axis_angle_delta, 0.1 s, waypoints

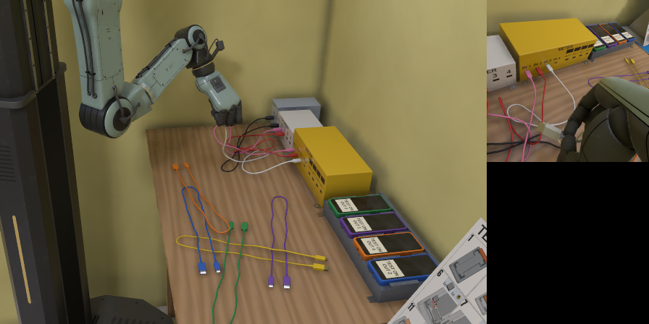R 320 306 129, -3 31 -95, 77 -59 -22, 0, tips 22 48 129, 25 65 131, 8 53 79, -13 51 70. Base. Camera 520 -1156 830, -8 87 -49, 99 12 5

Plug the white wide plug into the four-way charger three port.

position: 1.9 -0.2 0.6; rotation: 0.54 -0.11 -0.83 4.7; thumb: 0.0 0.3 -0.2; index: 0.0 -0.3 -0.1; middle: 0.0 0.0 0.1; ring: 0.0 -0.1 0.3
base: 0.0 0.0 0.0
